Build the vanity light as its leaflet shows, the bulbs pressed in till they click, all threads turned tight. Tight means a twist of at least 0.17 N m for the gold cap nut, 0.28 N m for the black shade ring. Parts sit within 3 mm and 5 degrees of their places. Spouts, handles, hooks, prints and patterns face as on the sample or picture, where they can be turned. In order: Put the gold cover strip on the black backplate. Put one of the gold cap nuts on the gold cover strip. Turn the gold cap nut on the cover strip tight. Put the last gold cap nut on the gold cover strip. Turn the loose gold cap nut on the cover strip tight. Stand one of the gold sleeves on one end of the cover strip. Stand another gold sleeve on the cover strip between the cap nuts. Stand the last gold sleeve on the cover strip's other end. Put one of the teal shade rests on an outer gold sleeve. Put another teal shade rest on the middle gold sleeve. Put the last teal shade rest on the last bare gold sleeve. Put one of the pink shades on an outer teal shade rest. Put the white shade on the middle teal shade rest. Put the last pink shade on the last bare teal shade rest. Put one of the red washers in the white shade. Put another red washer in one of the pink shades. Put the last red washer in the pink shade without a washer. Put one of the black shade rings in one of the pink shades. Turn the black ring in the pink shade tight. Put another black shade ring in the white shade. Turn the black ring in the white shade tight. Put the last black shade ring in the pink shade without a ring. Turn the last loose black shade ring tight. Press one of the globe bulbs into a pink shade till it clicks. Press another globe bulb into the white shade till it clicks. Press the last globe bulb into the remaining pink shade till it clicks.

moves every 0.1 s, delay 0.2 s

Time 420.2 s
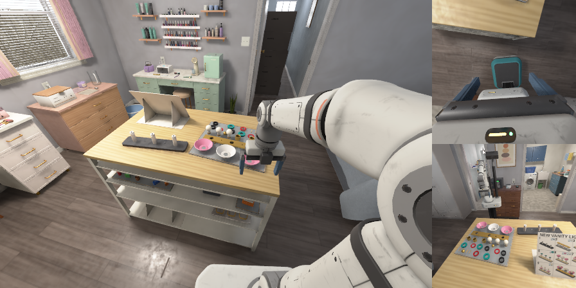C539 R536608344500600501600500497110e538517257

hold
B500500503
B499500510
B497500521
B496500534
R499500499 B495500548
B494500560
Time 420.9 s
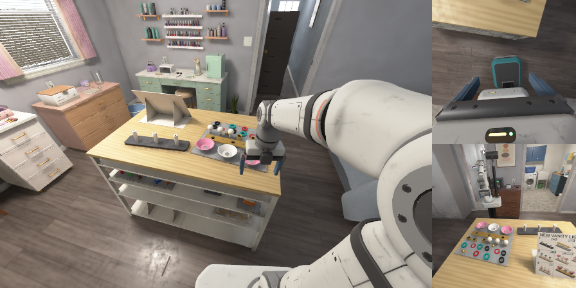C539 R536608344500600501600500497110e538517257

B493500573
B493500583
R499500501 B492500593
R499500500 B491500602
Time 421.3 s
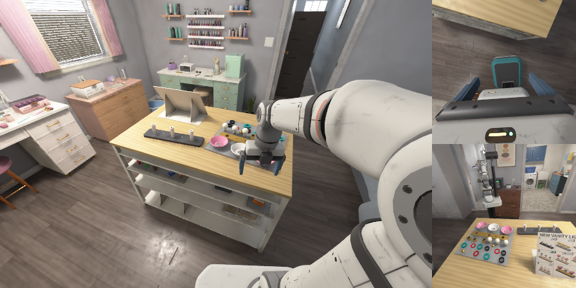C539 R536609344500600501600500497110e538517257

B491500610
B490500616
R499500501500499500500 B489499618
B489500616
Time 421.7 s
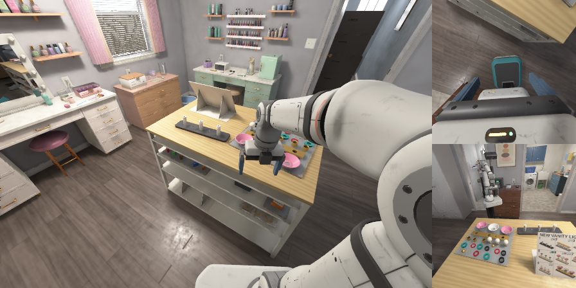C539 R536609344500600500600500497110e539517256

B490502617
B488499615
B489500612
B493504604
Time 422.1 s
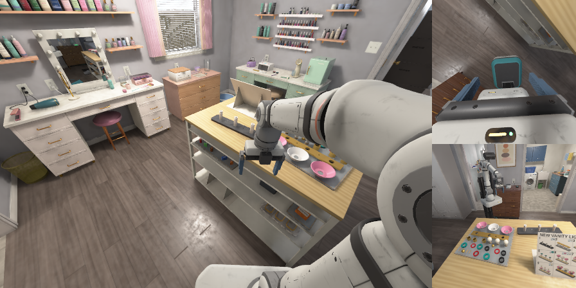C539 R536609344500600500600500498110e539517257

B490499592
B491498584
R502499498 B493502573
B493500564
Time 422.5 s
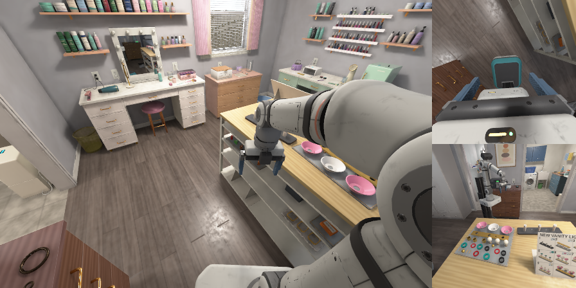C539 R535608345499600501600501498110e536517259

R504499498 B493499555
B497501543
B498500532
R501501501500501500500
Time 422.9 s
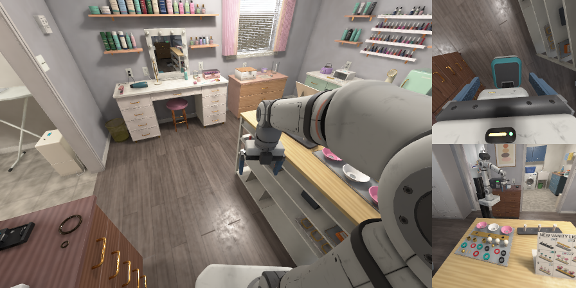C539 R536608344499600501600501498110e538517258

R503499499 B504500512
R500500501 B512500508
R500501502 B521500505
B529499502
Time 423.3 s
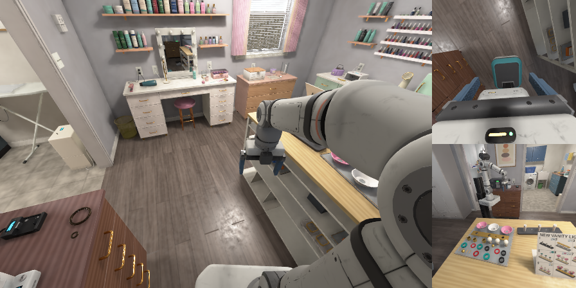C539 R536608344500600501600500497110e539517257

B536499500
B542499500
B547499500
B550499499
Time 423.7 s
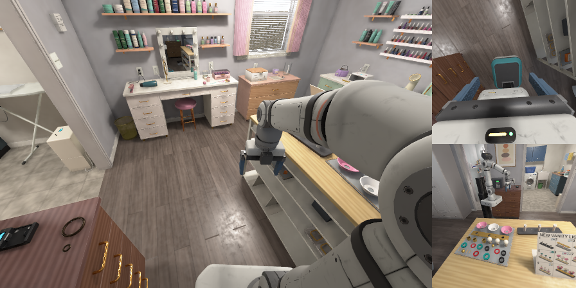C539 R536608344500600501600500497110e538517257

B552499499
B553499499
B552499499
B549499499
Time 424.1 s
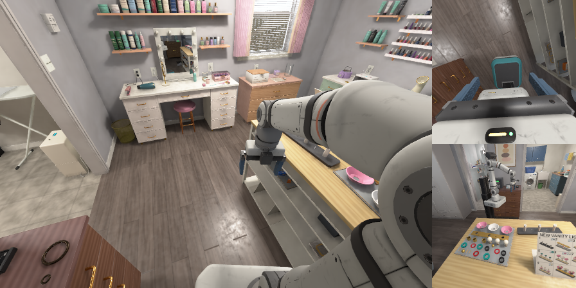C539 R536609344500600501600500497110e538517254

B544499499
B538499499
B532499499
B524499499
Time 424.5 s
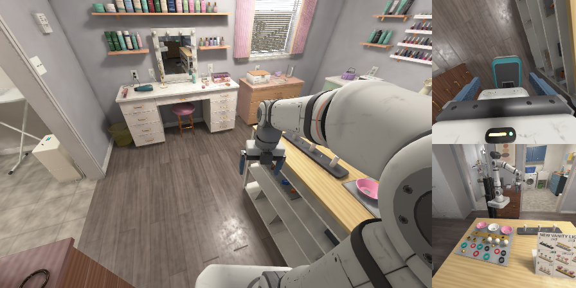C539 R536609344500600501600500497110e538517257

B515499499
hold
hold
hold
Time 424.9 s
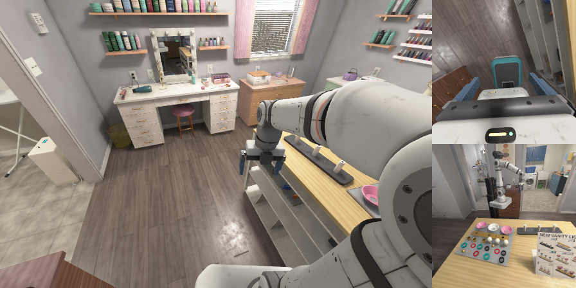C539 R536609344500600501600500497110e538517257

B501500498
B502500493
B505500483
B508500472
